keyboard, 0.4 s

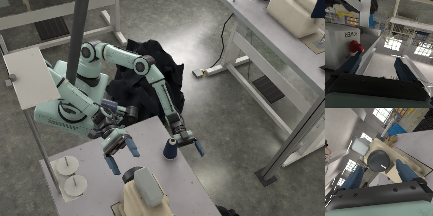R -38 1015 535, 48 0 -88, -62 70 -34, 94. L 252 1266 715, 38 0 -93, 93 0 38, 94. Camera 1967, 7 79 61, 100 -9 0

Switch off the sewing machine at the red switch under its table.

R> d15 s26 L> a5 r2 w39
